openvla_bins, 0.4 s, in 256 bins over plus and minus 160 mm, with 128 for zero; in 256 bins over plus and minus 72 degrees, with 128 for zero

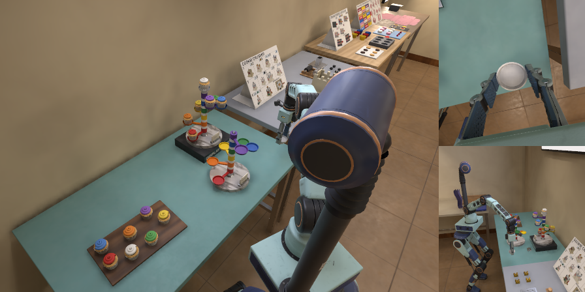R 329 -45 1437, -4 76 65, 65 -47 60, 56. Base. Camera 996, 4 -76 -64

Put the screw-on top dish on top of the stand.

77 105 67 130 99 103 88 128 128 128
